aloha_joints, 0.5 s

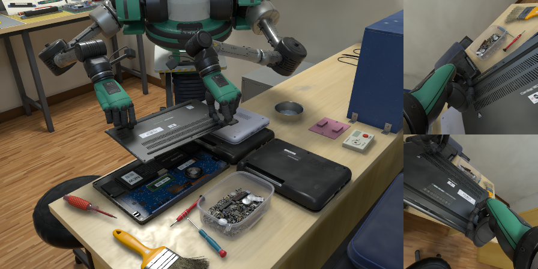R joints 54 53 -34 109 64 -72 5, 561 -197 102, 2 2 -100, 83 55 2, 0, tips 18 36 107, 20 52 108, 6 46 62, -10 43 56, -22 42 51. L joints 76 20 -64 100 25 -113 89, 568 57 103, 2 1 -100, -83 -56 -2, 0, tips 18 -37 106, 20 -54 108, 6 -45 62, -10 -43 56, -22 -42 51. Torso joints 163. Base. Camera 1417 -45 584, -86 5 -51, 7 100 -2
[1.324, 0.347, -1.114, 1.737, 0.441, -1.965, 1.546, 0.00, 0.018, -0.037, 0.106, 0.020, -0.054, 0.108, 0.006, -0.045, 0.062, -0.010, -0.043, 0.056, -0.022, -0.042, 0.051, 0.945, 0.925, -0.601, 1.911, 1.123, -1.249, 0.088, 0.00, 0.018, 0.036, 0.107, 0.020, 0.052, 0.108, 0.006, 0.046, 0.062, -0.010, 0.043, 0.056, -0.022, 0.042, 0.051, 0.163, 0.000, 0.000, 0.000]

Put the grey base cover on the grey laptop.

[1.478, 0.122, -1.192, 1.270, 0.473, -1.828, 1.563, 0.00, 0.019, -0.047, 0.100, 0.021, -0.043, 0.101, 0.006, -0.044, 0.063, -0.010, -0.043, 0.055, -0.021, -0.042, 0.051, 1.180, 0.696, -0.659, 1.375, 1.204, -1.255, -0.329, 0.00, 0.021, 0.048, 0.100, 0.021, 0.043, 0.101, 0.006, 0.046, 0.062, -0.010, 0.043, 0.056, -0.022, 0.042, 0.051, 0.164, 0.000, 0.000, 0.000]
